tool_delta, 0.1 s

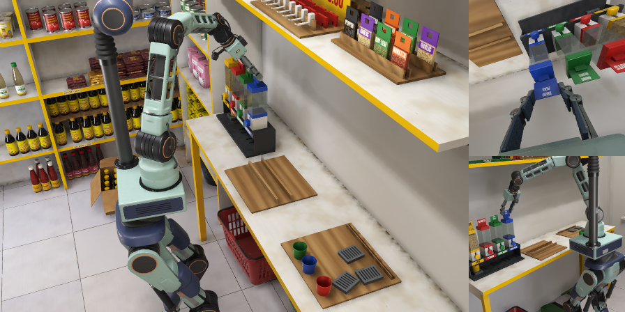R 57 854 1888, 55 81 20, -34 0 94, 57. Base. Camera 1226, -2 56 83, 100 3 0

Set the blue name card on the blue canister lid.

R496500498500500500496
